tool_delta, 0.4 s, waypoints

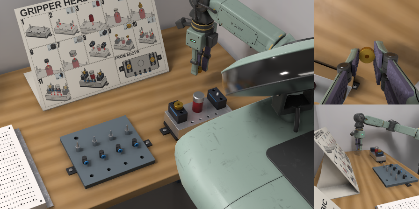R 150 989 1233, 0 100 1, 60 -1 80, 23. Base. Camera 1070, 2 68 73, 100 -3 0

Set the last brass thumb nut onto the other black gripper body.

R439462467501500439477 B500500500
